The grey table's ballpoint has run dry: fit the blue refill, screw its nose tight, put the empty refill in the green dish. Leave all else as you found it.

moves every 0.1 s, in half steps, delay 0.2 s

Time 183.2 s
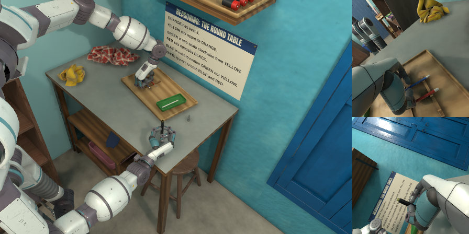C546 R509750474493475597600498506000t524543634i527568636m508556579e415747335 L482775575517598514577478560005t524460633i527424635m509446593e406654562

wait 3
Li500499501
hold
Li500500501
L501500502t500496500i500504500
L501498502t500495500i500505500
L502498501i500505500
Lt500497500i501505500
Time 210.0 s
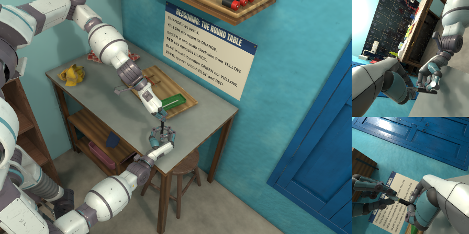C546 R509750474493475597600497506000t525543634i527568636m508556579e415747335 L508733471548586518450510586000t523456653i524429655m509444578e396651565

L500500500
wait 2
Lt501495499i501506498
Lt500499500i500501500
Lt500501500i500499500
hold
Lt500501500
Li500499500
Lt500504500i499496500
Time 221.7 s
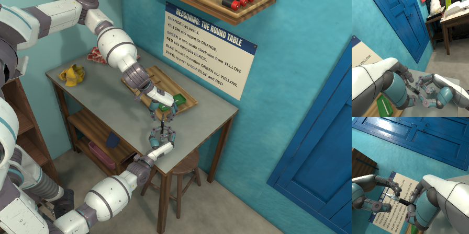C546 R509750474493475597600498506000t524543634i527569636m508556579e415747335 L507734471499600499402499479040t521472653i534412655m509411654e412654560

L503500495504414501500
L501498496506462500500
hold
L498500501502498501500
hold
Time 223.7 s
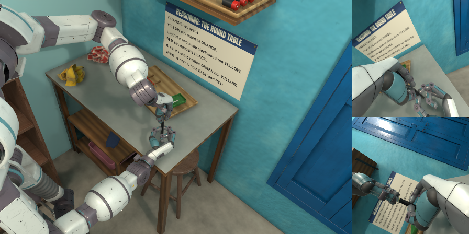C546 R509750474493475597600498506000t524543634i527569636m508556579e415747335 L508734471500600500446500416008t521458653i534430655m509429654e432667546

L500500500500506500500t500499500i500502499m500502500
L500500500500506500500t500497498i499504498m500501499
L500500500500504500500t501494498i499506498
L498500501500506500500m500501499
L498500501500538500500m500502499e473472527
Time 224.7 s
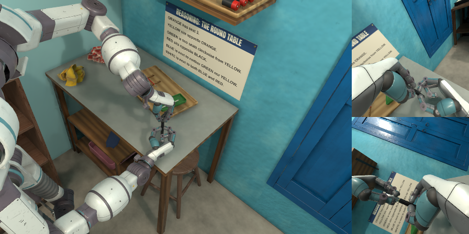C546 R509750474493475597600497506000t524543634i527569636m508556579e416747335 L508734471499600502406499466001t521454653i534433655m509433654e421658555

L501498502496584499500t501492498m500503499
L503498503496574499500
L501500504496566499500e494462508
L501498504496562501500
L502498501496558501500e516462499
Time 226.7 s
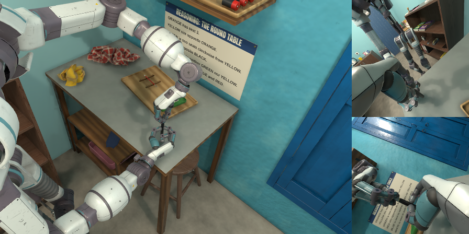C546 R509750473494475597600498506000t524543634i527569636m508556579e415747335 L509734472501600498587500549000t522453653i534433655m509434654e446645543

L498498494504620501500e554474449
L498502494504590501500
L499500496504544501500
hold
hold
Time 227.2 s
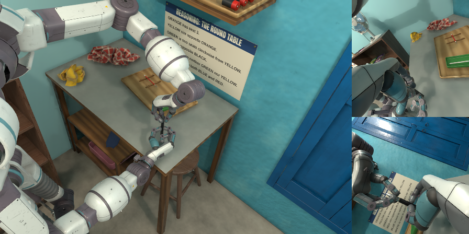C546 R509750473493475597600498506000t524543634i527569636m508556579e415747335 L509734471500600499591500459000t522453653i534433655m509434654e460640530

Lt500495499i499505499
hold
L499500498m500502499
Li499505498
L499502498
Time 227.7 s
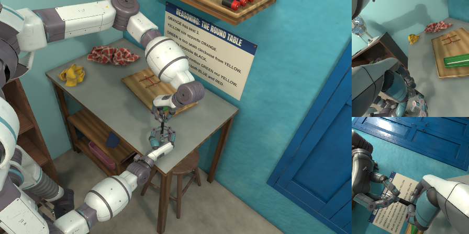C546 R509750473493475597600498506000t524543634i527569636m508556579e415747335 L509734471500600500590500457000t522453653i534434655m509434654e461639529

hold
Rt502510496i503488492
hold
Lt500495498m500501499
L501500502500502500500t500501499i500498500m500496500
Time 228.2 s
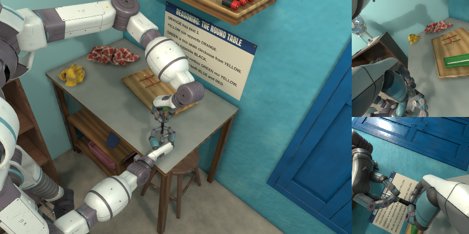C546 R509750473493475597600498506000t525543634i529569636m508556579e415747335 L509734470500600500590500457000t522453653i534434655m509434654e461640529

L501502502500504500500t500510500i501488500m500487501
L501502502500506500500t500516501i500485501m500488500
L500502500500506500500t500515501i500484500m500486501
L500500500500502500500i499489499m500487500
L500498500500486500500i499494499m500492500
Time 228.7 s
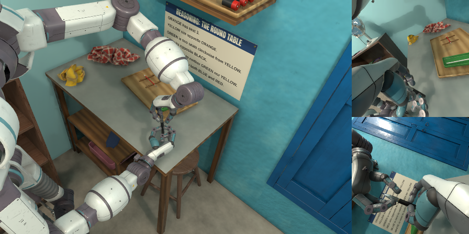C546 R509750474493475597600498506000t525543634i530568636m508556579e416747335 L509734471500600500589500454022t521464653i535422655m509422654e461639529

L501500502500442500500m500498500e484512515
L501500504500402500500
L502500506498382501500e453520545
L500500508498378501500
L500498506498378499500e424512566
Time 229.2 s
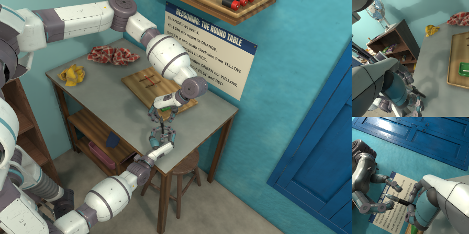C546 R509750473493475597600498506000t525543634i530568636m508556579e415747335 L509734470500600501600500501036t521470653i533414654m509414654e458642532

L497498505498378499500
L497498505498378499500e401502575
L497498505496380499500
L497498503495388497500e398488564
L497496503497396497500
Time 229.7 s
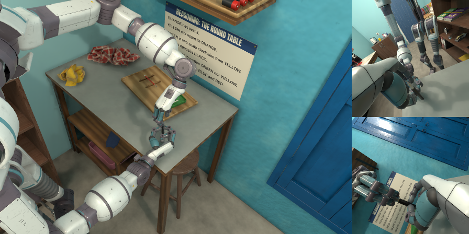C546 R509750473493475597600498506000t525543634i530568636m508556579e416747335 L509734472499600503544498590036t521470653i533414654m509414654e439644548

L498496499497408497500
L496500499497422497500e438478531
Rt503511495 L498498499497432497500
L498498499497440497500
L497498497497446497500
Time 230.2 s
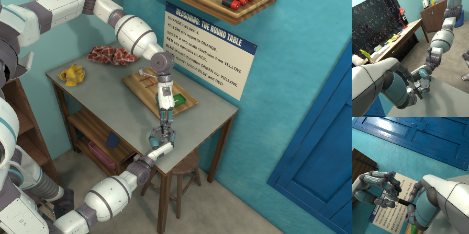C546 R509750473493475597600498506000t525543634i530568636m508556579e415747335 L508734472498600502463498593036t521470653i533414654m509414654e418640559

L498498499499448496500
L497498497499450498500
L497500497499448498500
L499500498499446498500
L499500498502442499500
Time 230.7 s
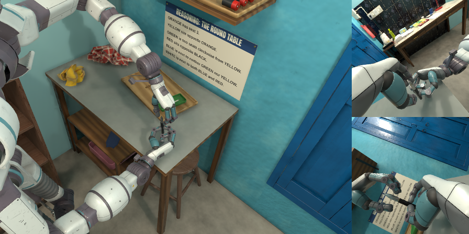C546 R509750473493475597600498506000t525543634i530568636m508556579e416747335 L507734472499600500423499564036t521470653i533414654m509414654e411637562

L499500498502434499500
L499498496501426498500
L501498496501420498500
L501500496501408498500e554544471
L501502496502396499500
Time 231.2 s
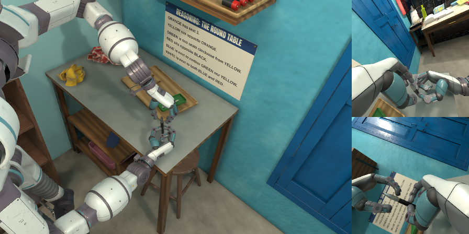C546 R509750474493475597600498506000t525543634i530568636m508556579e416747335 L507734471499600499400499510036t521470653i533414654m509414654e410646562

L502500493504386499500e599556439
L502500493504386501500
L502498493504424501500
L499502496505470503500
L498498501504494501500
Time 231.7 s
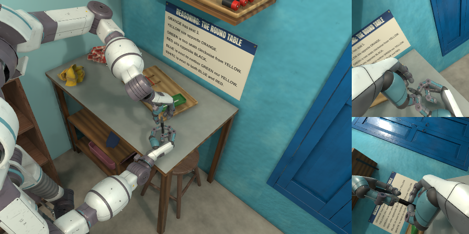C546 R509749473493475597600497506000t525543634i530568636m508556579e415747335 L508734470500600498434499425036t521470653i533414654m509414654e428660551

hold
L500500500
hold
Rt504511495
hold
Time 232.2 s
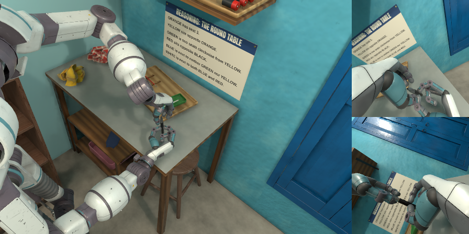C546 R509750474493475597600498506000t525543634i530568636m508556579e415747335 L507734470500600500438500421036t521470653i533414654m509414654e432662548

L501500502
hold
L502500499
hold
hold
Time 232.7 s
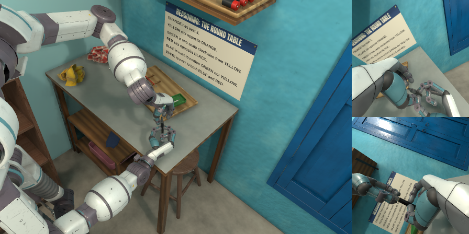C546 R509750474493475597600498506000t526543634i530568636m508556579e415747335 L508734470500600500438500421036t521470653i533414654m509414654e432662548

L496500499500498500500t500496500i500502500m500503500
L493500498500496500500t500494500i500504500m500505500
L495500497500494500500t500494500i500504500e508498498
L498500499500494500500t500495500i500504500m500505500
Ri499489494 L500500500500494500500t500495500i500504500m500505500
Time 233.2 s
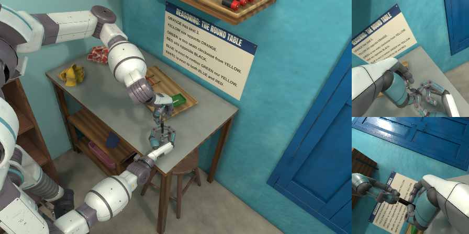C546 R509750474493475597600498506000t526542634i530568635m508556579e415747335 L507734470500600500440500420028t521466653i533417654m509417654e432663547

L500500500500494500500t500496500i500504500m500505500
L500500500500494500500t500495500i500504500m500505500
Rt503512494i502490495 Lt500495500i500505500m500505500
L500500500500498500500t500495500i500499500m500505500
Lt500495500m500505500
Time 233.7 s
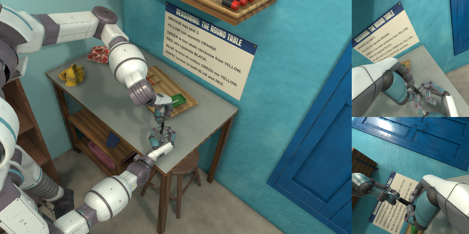C546 R509750473493475597600498506000t526542634i527568636m508556579e415747335 L507734470500600500444500417015t522459653i533422655m509425654e434663546

L500502500501502502500t500495500i500498500m500505500
L500500500500504500500t500495500m500505500
L500500500500504500500t500495500m500505500
L500500500500506500500t500498499i500502499m500501499
L500500500500506500500t500495498i500505499m500502499
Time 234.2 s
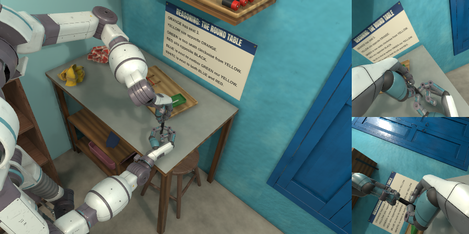C546 R509750473493475597600498506000t526542634i527568636m508556579e415747335 L507734470500600500443500418006t522452654i534421655m509432655e434663546

L501500502500514500500t500491497i499507499m500504498
L501500502500552500500e460470533
L499500502500592500500i499506499
L495498506499610498500e402442564
L495498506498612499500t502493497
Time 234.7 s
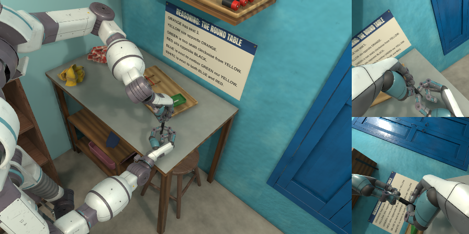C546 R509750473493475597600498506000t527542634i527568636m508556579e415747335 L507734470499600501423500436000t521448653i533423655m509436653e430660549

L497498505496602499500
L501500502496592499500t502493498i499506498e442454530
L502500501496582499500
Rt502512494 L502498501496570499500
L501498502496562501500
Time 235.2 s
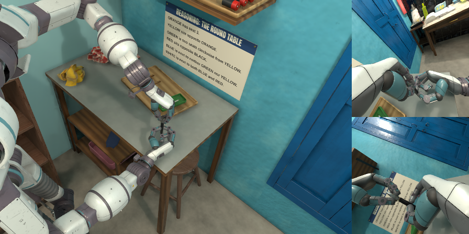C546 R509750473493475597600497506000t526542634i527568636m508556579e415747335 L507734471500600502403499523000t521448653i534423655m509436653e411647561

L500498500496558501500e511460501
L502498499496554501500e522456496
L504498499498550501500
L504500501498550501500
L501502502499550502500e527490492
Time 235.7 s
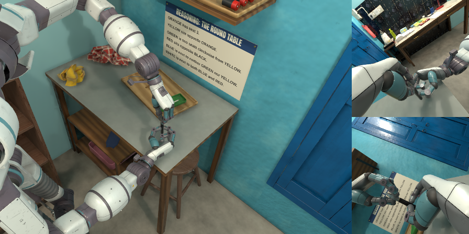C546 R509749474493475597600497506000t526542634i527568636m508556579e415747335 L507734471500600501428499570000t521448653i534423655m509436653e411637562

L501500502501554502500
L502498499500560500500e533512486
L502498499498564501500
L502500499501576502500
L502502499501590502500e572522462
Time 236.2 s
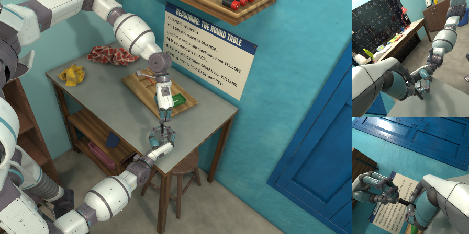C546 R509750474493475597600497506000t526542634i527568636m508556579e415747335 L508734472501600500471500596000t521448653i534423655m509436653e418636560

L503500497501604502500
L505500496502612501500e601510439
Rt501511494i502489493 L503502495502618501500e606502429
L501502496502620501500
L501500496504620501500e592490425
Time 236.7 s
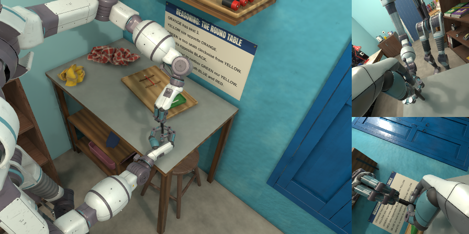C546 R509750474494475597600497506000t526542634i527569636m508556579e415747335 L508734471501600499556500583000t521448653i533424654m509437653e436642550

L499502496506622500500
L501500496506622500500e569478436
L499500496506620498500e554472444
L499500498506594498500
L498500501506548500500t503492497i499505498
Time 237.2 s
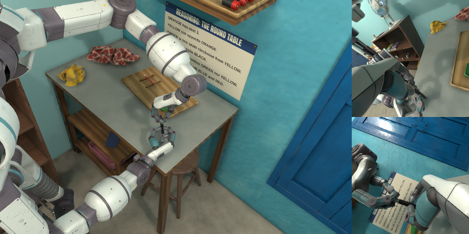C546 R509750474493475597600497506000t525542634i527568636m508556579e415747335 L509734470500600498599500488000t521448653i534424654m509437653e457640533

hold
hold
hold
L500500500499502498500t501496499i500503499
L500500500499504498500t499500500i500500501
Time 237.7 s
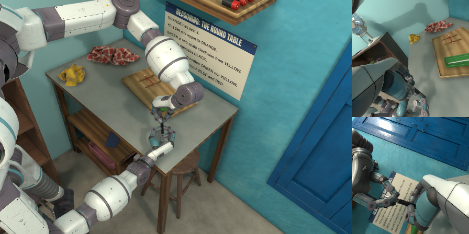C546 R509750474493475597600497506000t525542634i527568636m508556579e415747335 L508734470499600500590501457000t522448653i534424654m509438653e462637528

L500500500500506500500t500501500i500499500m500499500
L500500500500506500500
L500500500500506500500t500500499i500499499m500498500
L500500500500504500500t500501500i500498500m500498500
Lt500505499i500495500m500494500
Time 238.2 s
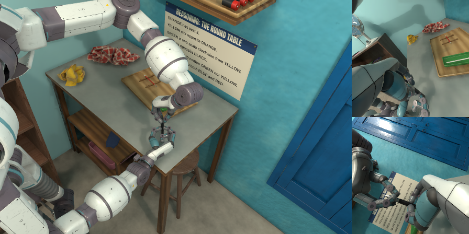C546 R509750474493475597600497506000t525542634i527568636m508556579e415747335 L508734470500600500589500453000t522450653i534423654m509437653e462637528

L500500500500498500500t500513500i500491501m500487501
L500500500500494500500t500518500i500488501m500484502
L501500502500486500500t500517500i500488500m500484501
L501500502500448500500t500508500i500493500m500490501e489508514
L501500504500406500500
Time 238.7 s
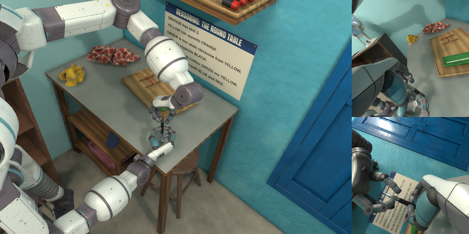C546 R509750473493475597600498506000t526543633i527568636m508556579e415747335 L508734470500600500589500455027t521465653i534412655m509422654e462637528

L502500506500384500500i500501500e455522547
L502500508498378501500i500502500e440516557
L500498506498378501500i500503500e426512566
L499498504498378499500i500503500e411510572
L497500503496378499500i500503500e399504576
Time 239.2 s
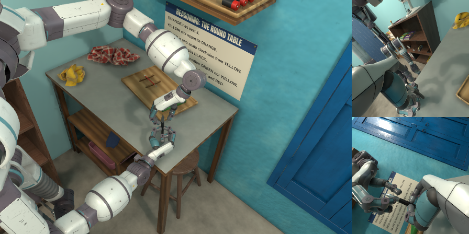C546 R509750474493475597600498506000t526543633i527568636m508556579e416747335 L509735471500600502595499531038t522470653i534408655m509415654e454640536

L497498505496380499500i500503500
L497498505496386499500i500503500e397492566
L496498501497394497500
L496498499497408497500e421476542
L496498499497422497500
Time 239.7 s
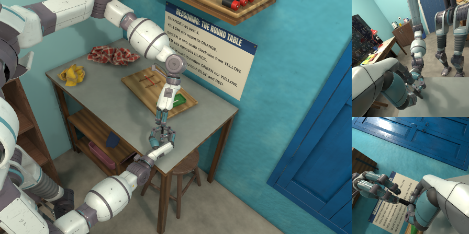C546 R509750474493475597600498506000t526543633i527568636m508556579e416747335 L508735472498600502508498600035t522470653i534413655m509415654e430640553

L498498499497432497500
L497500497497442497500
L498498499499448496500
Rt500511496 L498498499499450498500
L497500497499452498500
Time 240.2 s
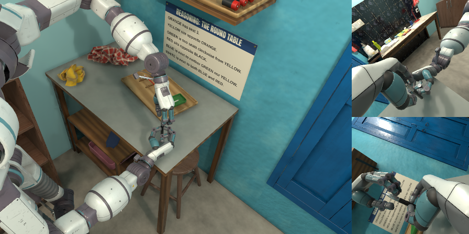C546 R509750473493475597600498506000t526543633i527568636m508556579e415747335 L508734472499600501446499584035t522470653i534414655m509415654e417634560

L497500497499452498500
L498500499499450498500
L498500499499446498500
L498500499502440499500
L499500498502432499500
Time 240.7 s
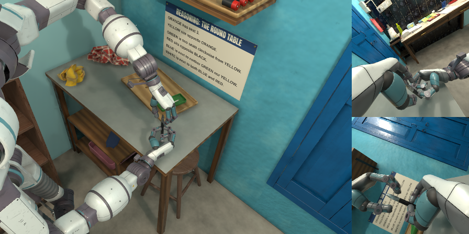C546 R509750473493475597600498506000t525543634i527568636m508556579e415747335 L507734471499600500414499551035t522470653i534414655m509415654e411636562

L501500498501424498500
L501500496501414498500e544542479
L500500494502402499500
L502500493504390501500e595550449
L503500495504384501500
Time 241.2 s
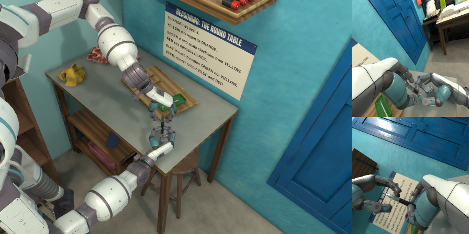C546 R509750474493475597600498506000t525543634i527569636m508556579e415747335 L507734471499600498401499485035t522470653i534414655m509415654e414647560

L503500495504402501500e592546437
L498504494504448501500
L499500498504484501500
hold
hold
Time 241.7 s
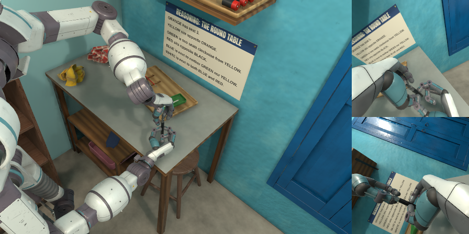C546 R509750473493475597600498506000t525543634i527569636m508556579e415747335 L507734470501600499438499421035t522470653i534414655m509415654e433658548

hold
L501500498502498501500i500501500m500501500
L502500499502496501500t500497500i500505500m500505500
L502500499500494500500
L501500502500494500500t500497500i500505500m500505500
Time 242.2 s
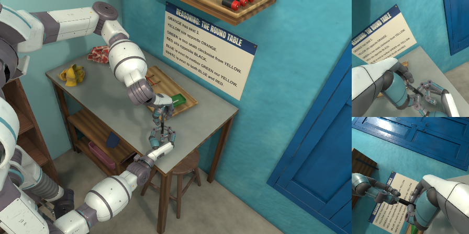C546 R509750473493475597600498506000t525543634i527569636m508556579e415747335 L507734470500600500439500421035t522470653i534415655m509415654e435658547

L500500500500494500500t500497500i500505500m500505500
L500500500500496500500i500505500m500505500
L502500499500496500500t500497500i500505500m500505500
L500500500500494500500t500497500i500505500m500505500
L500500500t500497500i500505500m500505500
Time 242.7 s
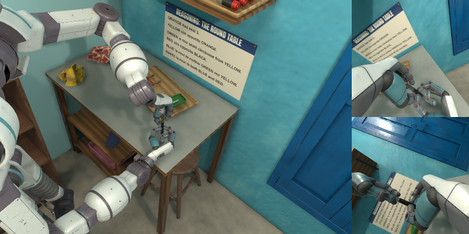C546 R509750474493475597600498506000t525543634i527569636m508556579e415747335 L507734470500600500443500418022t522466653i534423655m509424654e436659546

Lt500497500i500505500m500505500
L500500500500502500500t499496500i500505500m500505500
Rt500510495i503488492 L500500500500504500500i500506500m500505500
L500500500500506500500t500496501i500506500m500505500
L500500500500506500500t500496501i499500500
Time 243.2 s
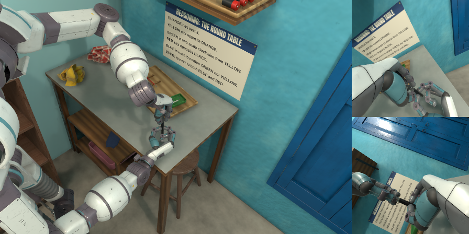C546 R509750473493475597600498506000t525543634i527569636m508556579e415747335 L507734470500600500444500417010t521461653i534430655m509431655e436660546

L500500500500506500500t500495500
L500500500500514500500t500497499i500503499m500501499
L499500502500552500500t501494498i500506499m500503499e458468533
L499500504500594500500t501493498m500504498
L497498505498612499500t501492497e400444565
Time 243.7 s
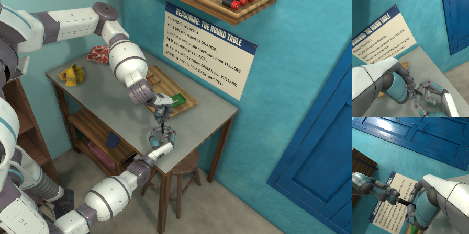C546 R509750473493475597600498506000t525543634i530568636m508556579e416747335 L507735469499600500435500424003t521458654i534434655m509435654e435659547

L495500506498612499500t500491497i499504498
L497498505498602499500e419452543
L502496506496590499500t500491498i498506498m500503499
L503498503496580499500
L503502503496570499500e486458510
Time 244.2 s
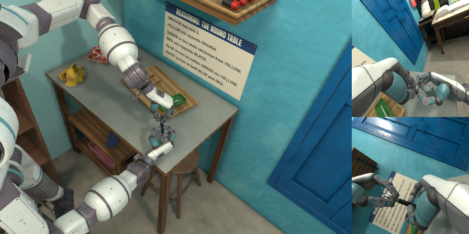C546 R509749474493475597600498506000t525543634i530568636m508556579e415747335 L507735470499600502400499508000t522456653i534435654m509437654e415646560

L503498503496562499500
L503496503496556501500
L502498501498552501500e523456493
L504500501498548501500
L505498503498546501500
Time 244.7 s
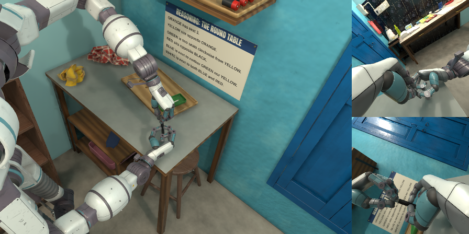C546 R509750474493475597600498506000t525542634i530568636m508556579e415747335 L507735471500600501422499562000t523456653i534435655m509437654e412635562

L505498503499546502500e526484490
L503500503501548502500
L504500501501554502500
L502500499499558502500e530528487
L504500501498570501500
